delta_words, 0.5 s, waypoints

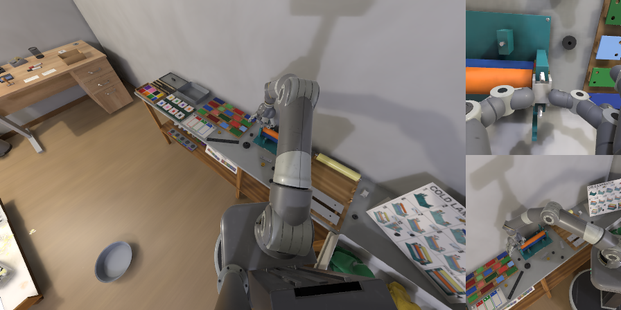R 211 794 760, -2 100 4, -78 -4 63, 16, tips 0 -23 157, 30 95 176, 0 16 160, -30 95 176. Base. Camera 897, 0 84 54, 100 0 0

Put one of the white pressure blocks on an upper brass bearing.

R down 4 close 15t500506498i500501500m500489494r500501500 B500500500
